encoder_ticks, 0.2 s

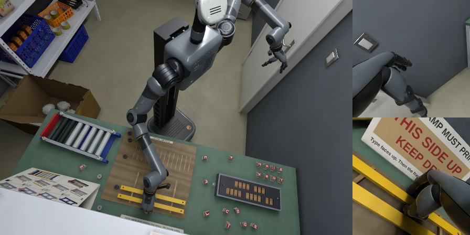R joints -13 36 14 86 10 -56 52, 401 -653 31, 0 0 -100, 52 -86 0, 25, tips 17 26 124, 25 68 125, 6 67 125, -13 40 67. L joints 89 138 -98 128 -101 51 -140, 399 442 324, 0 0 -100, -90 -43 0, 96, tips 17 13 122, 29 -106 123, 6 -107 125, -18 -107 121. Torso joints 798. Base. Camera 426 -621 1178, -23 37 -90, 72 68 9
1899,2462,2204,3021,2167,1406,2635,25,17,26,124,25,68,125,6,67,125,-13,40,67,3063,3622,938,3507,901,2625,461,96,17,13,122,29,-106,123,6,-107,125,-18,-107,121,798,0,0,2048

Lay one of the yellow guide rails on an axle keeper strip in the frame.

1900,2462,2204,3020,2166,1407,2636,23,17,29,124,25,65,125,6,65,125,-13,40,67,3063,3622,938,3507,901,2625,461,96,17,13,122,29,-106,123,6,-107,125,-18,-107,121,798,0,0,2048
